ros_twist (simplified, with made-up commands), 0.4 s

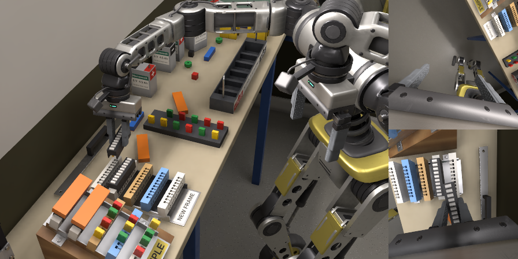R 591 -118 965, 10 18 -98, 84 -54 -1, 24. L 298 272 1221, 0 0 -100, 0 -100 0, 110. Base. Camera 688 782 1735, -24 -73 -64, -95 32 0

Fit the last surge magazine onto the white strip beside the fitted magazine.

right_twist: {linear: {x: 0.097, y: 0.095, z: -0.048}, angular: {x: 0.01, y: 0.00, z: -0.25}}
right_gripper: {position: 0.000}
left_twist: {linear: {x: 0.000, y: 0.000, z: 0.000}, angular: {x: 0.00, y: 0.00, z: 0.00}}
left_gripper: {position: 0.110}
cmd_vel: {linear: {x: 0.000, y: 0.000}, angular: {z: 0.000}}
